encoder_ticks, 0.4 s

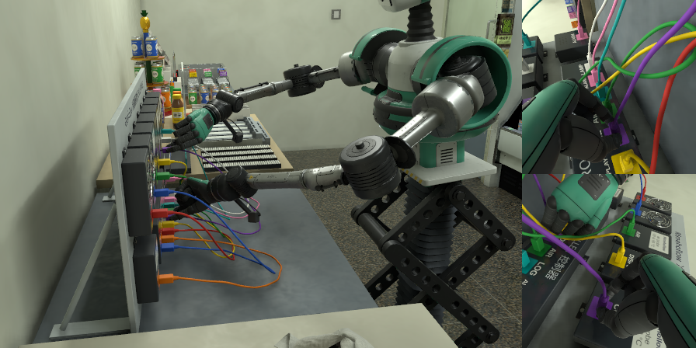R joints 72 50 -75 97 62 -19 -61, 657 -114 983, 91 0 -42, -1 100 -1, 2, tips 15 35 124, 16 60 125, 7 44 64, -10 43 57, -22 42 51. L joints 68 27 -87 77 17 -15 -16, 657 -7 836, 86 2 -52, -3 100 -1, 2, tips 15 -35 124, 16 -59 126, 7 -45 63, -11 -43 56, -22 -42 51. Torso joints 255. Base. Camera 626 1168 1336, -15 -93 -32, -99 16 -1
2872,2622,1199,3149,2753,1834,1355,2,15,35,124,16,60,125,7,44,64,-10,43,57,-22,42,51,2819,2353,1062,2922,2243,1880,1867,2,15,-35,124,16,-59,126,7,-45,63,-11,-43,56,-22,-42,51,255,0,0,2048

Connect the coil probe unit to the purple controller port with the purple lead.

2900,2605,1169,3104,2834,1850,1279,0,18,65,110,22,30,110,7,45,62,-10,43,56,-21,41,52,2846,2334,1032,2872,2274,1907,1861,0,19,-68,109,23,-25,108,7,-45,63,-11,-43,55,-21,-42,51,255,0,0,2048
